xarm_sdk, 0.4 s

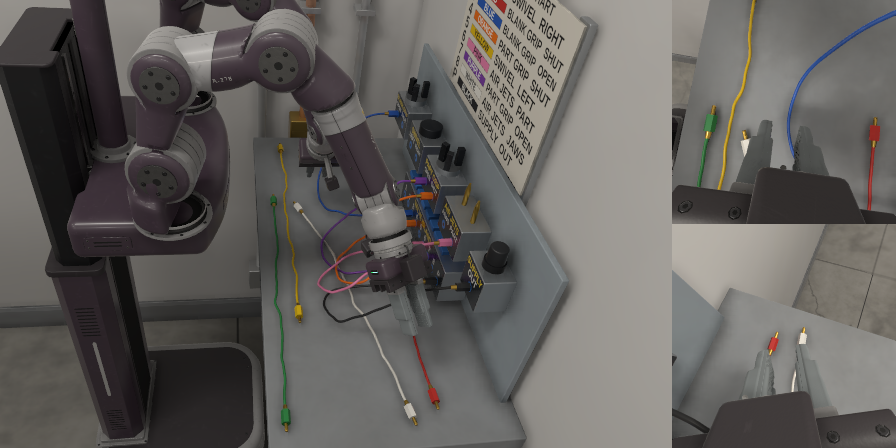R 455 -383 162, 30 -59 -75, -87 -49 4, 24. L 350 125 104, 3 52 -85, 100 -2 2, 24. Base. Camera 175 -955 888, 16 74 -65, 99 -13 9
right.set_servo_cartesian([454.7, -382.6, 162.1, 176.9, -41.1, -58.3])
right.set_gripper_position(221)
left.set_servo_cartesian([350.4, 125.2, 104.4, 178.6, -31.3, 89.5])
left.set_gripper_position(221)
base.move(0.0, 0.0, 0.0)

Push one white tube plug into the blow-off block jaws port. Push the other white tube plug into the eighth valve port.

right.set_servo_cartesian([452.7, -432.2, 87.9, 178.6, -41.4, -70.0])
left.set_servo_cartesian([319.4, 97.8, 74.3, 179.6, -30.1, 105.9])
